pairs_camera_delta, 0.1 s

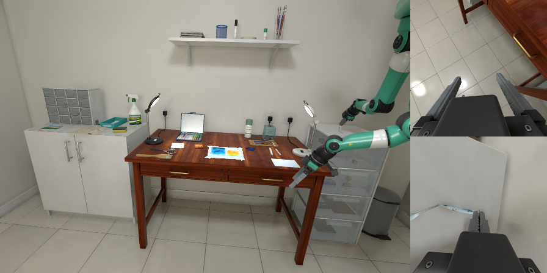R 1027 -97 1490, 10 47 88, 16 -88 45, 1. L 413 209 920, -44 74 51, 53 -25 81, 80. Base. Camera 517, 4 -95 -31

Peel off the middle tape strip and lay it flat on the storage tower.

R: position x=+3 y=+8 z=+25 rotation rx=-4.5 ry=-0.4 rz=+0.8 grip=-1 | L: position x=+0 y=+0 z=+0 rotation rx=-0.1 ry=-0.1 rz=+0.0 | base forward=+0 left=+0 turn_left=+0.0
